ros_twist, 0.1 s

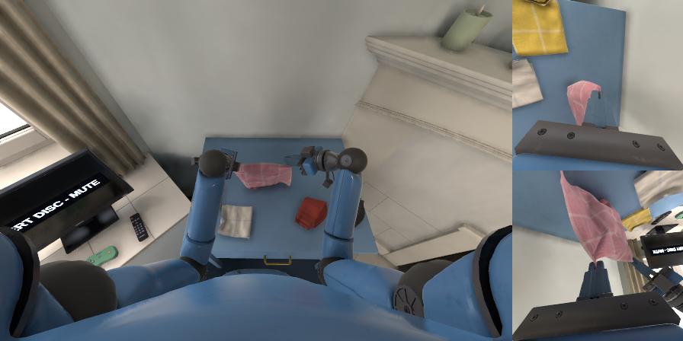R 517 -119 434, 46 66 -59, -82 57 0, 2. L 520 92 408, 58 -8 -81, 77 -26 58, 2. Base. Head 0 56. Camera 101 0 987, 56 0 -83, 0 -100 0

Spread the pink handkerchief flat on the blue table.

right_twist: {linear: {x: 0.023, y: 0.000, z: 0.085}, angular: {x: 0.07, y: -0.04, z: 0.00}}
right_gripper: {position: 0.000}
left_twist: {linear: {x: 0.000, y: 0.036, z: 0.143}, angular: {x: -0.23, y: -0.41, z: 0.50}}
left_gripper: {position: 0.000}
cmd_vel: {linear: {x: 0.000, y: 0.000}, angular: {z: 0.00}}
head: {pan: 0.00, tilt: 0.00}
